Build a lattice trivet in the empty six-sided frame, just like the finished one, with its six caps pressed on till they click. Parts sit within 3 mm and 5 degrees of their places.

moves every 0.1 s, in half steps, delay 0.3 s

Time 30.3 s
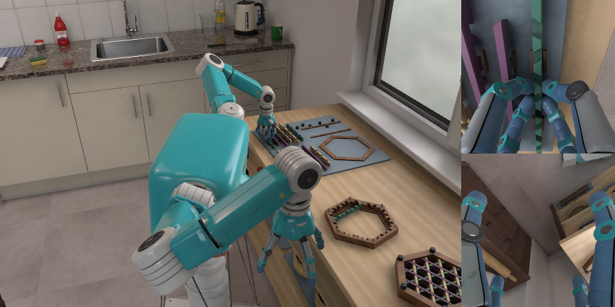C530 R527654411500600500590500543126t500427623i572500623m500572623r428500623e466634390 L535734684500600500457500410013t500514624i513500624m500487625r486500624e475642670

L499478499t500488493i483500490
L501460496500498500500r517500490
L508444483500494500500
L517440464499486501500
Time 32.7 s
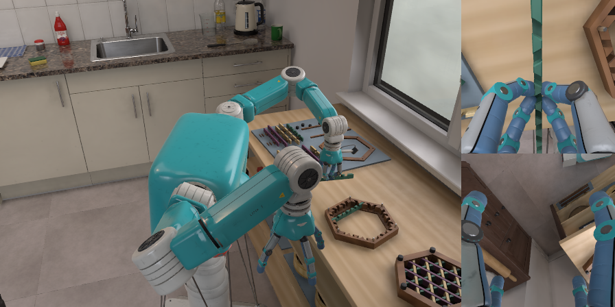C530 R527654411500600500590500543126t500427623i572500623m500572623r428500623e466634390 L589720574499600502582501442008t500511622i511500623m500489623r488500623e561649637

L547498400500464500500e530508392
L538500416500470497500
L527510443500478497500
L515524465500486497500
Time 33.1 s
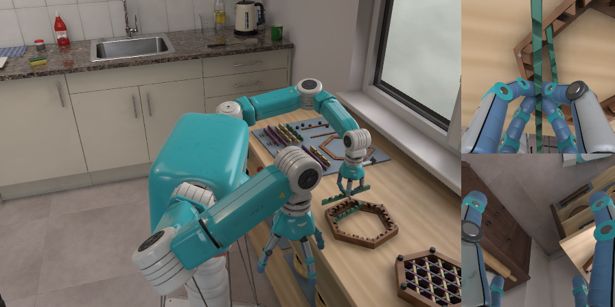C530 R527654410500600500590500543126t500427623i572500623m500572623r428500623e466634390 L602720547499600502596502473008t500511622i511500623m500489623r488500623e571652612

L508530485
L501528496
L499516501
hold
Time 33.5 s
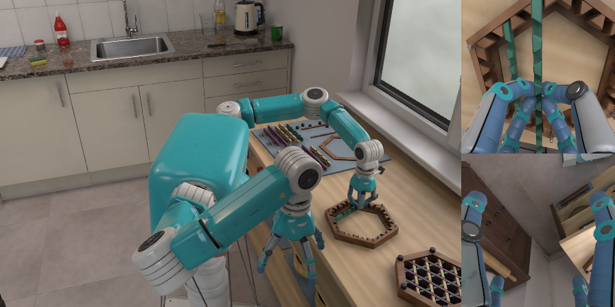C530 R527654411500600500590500543126t500427623i572500623m500572623r428500623e466634390 L605725540500600502598501481008t500511622i511500623m500489623r488500623e572656602

hold
hold
hold
L499496501
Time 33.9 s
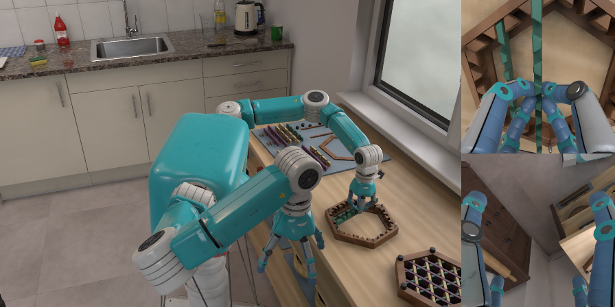C530 R527654411500600500590500543126t500427623i572500623m500572623r428500623e466634390 L605728540500600502598500481008t500511622i511500623m500489623r488500623e573657602

hold
hold
L497496500
hold
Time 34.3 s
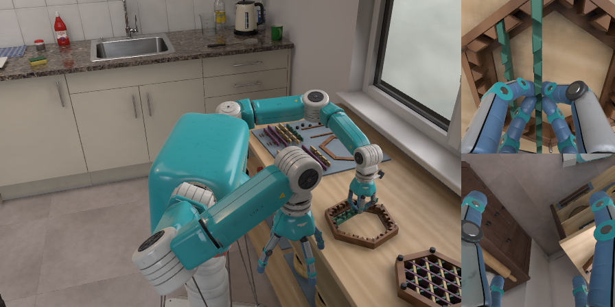C530 R527654411500600500590500543126t500427623i572500623m500572623r428500623e466634390 L605728540500600502598500481008t500511622i511500623m500489623r488500623e573657602

hold
L500504500
L501510501501500499500
L500510503
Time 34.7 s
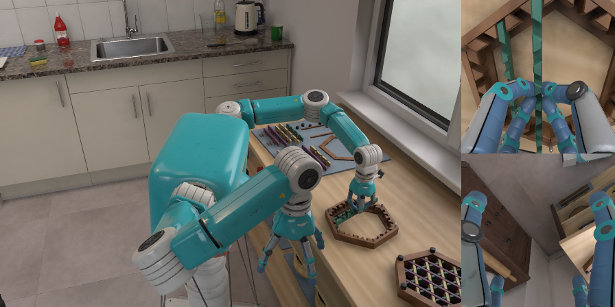C530 R527654411500600500590500543126t500427623i572500623m500572623r428500623e466634390 L605727540500600502598500481008t500511622i511500623m500489623r488500623e573657602

L499506501
L497504500
L497504500
L496502499
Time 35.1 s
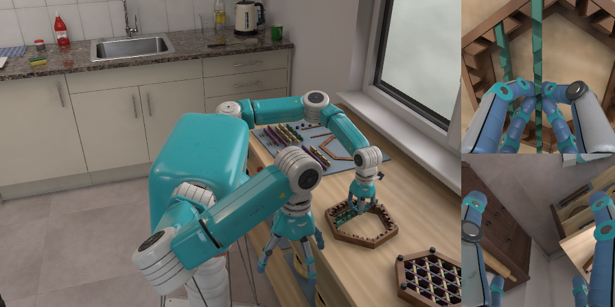C530 R527654411500600500590500543126t500427623i572500623m500572623r428500623e466634390 L605730540501600502598500481008t500511622i511500623m500489623r488500623e573658602

L494500497
L497502497499500501500
L500504500
L499506501499500504500
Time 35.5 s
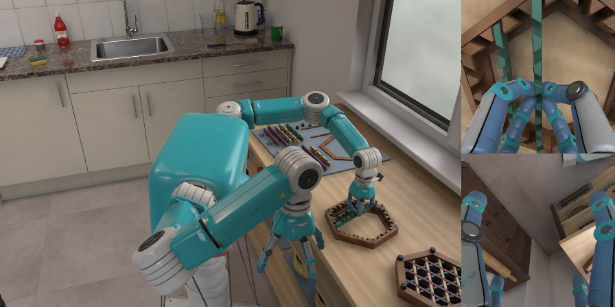C530 R527654411500600500590500543126t500427623i572500623m500572623r428500623e466634390 L605731540501600502598500481008t500511622i511500623m500489623r488500623e573659602

L499508501
L499510501
L499510501
L499508501
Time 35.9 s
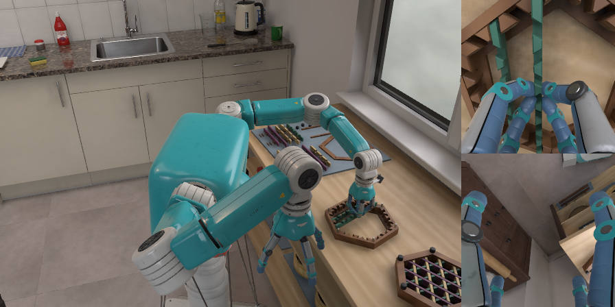C530 R527654411500600500590500543126t500427623i572500623m500572623r428500623e466634390 L605733540498600501598502481008t500511622i511500623m500489623r488500623e573660601

L499506501
hold
hold
hold
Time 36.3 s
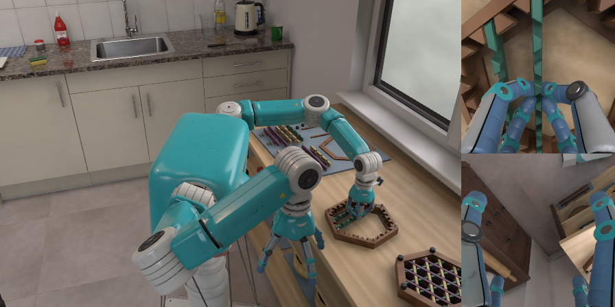C530 R527654411500600500590500543126t500427623i572500623m500572623r428500623e466634390 L605735540498600501598502481008t500511622i511500623m500489623r488500623e573662601

Lt500494497i492501496m500510495r509501495
Lt500499500i499500500m500501500r501500500
Lt500501500i501500500m500499500r499500500
Lt500502500i503500500m500497500r498500500
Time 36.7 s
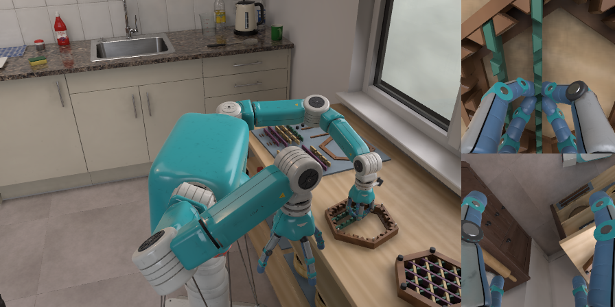C530 R527654411500600500590500543126t500427623i572500623m500572623r428500623e466634390 L605735540498600501598502481009t500512623i511500623m500489623r488500623e573662601

Lt500503499i503500499m500497499r497500499
Lt500506499i506500499m500492499r494500499
Lt500507500i506500500r494500500
L500496500t500504500m500495500r496500500
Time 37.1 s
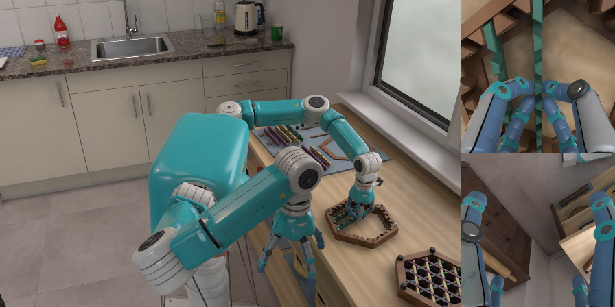C530 R527654411500600500590500543126t500427623i572500623m500572623r428500623e466634390 L605735540498600501598502481016t500515623i515500623m500486623r485500623e573662601

Lt500501501i502500501
hold
hold
hold
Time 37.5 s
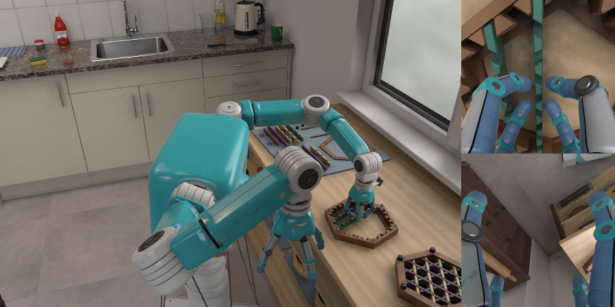C530 R527654411500600500590500543126t500427623i572500623m500572623r428500623e466634390 L605735540498600501598502481026t500520623i520500623m500480623r480500623e573662601

hold
L497480500
L497460503
L494444513499496499500
